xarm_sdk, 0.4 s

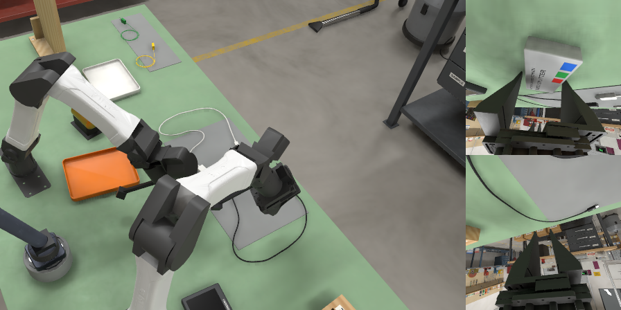R 475 -221 92, 55 -19 -82, 33 95 -1, 24. L 307 -56 12, 29 -37 -88, 77 64 -1, 75. Camera -55 -616 1035, 45 47 -76, 79 -61 9
right.set_servo_cartesian([475.4, -220.5, 92.3, -179.5, 35.3, 161.2])
right.set_gripper_position(271)
left.set_servo_cartesian([307.1, -56.1, 12.0, -179.3, 27.9, 130.2])
left.set_gripper_position(850)

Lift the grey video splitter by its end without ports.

right.set_servo_cartesian([475.5, -220.6, 92.3, -179.5, 35.3, 161.2])
right.set_gripper_position(272)
left.set_servo_cartesian([308.2, -57.5, 12.0, -179.3, 28.4, 130.3])
left.set_gripper_position(516)
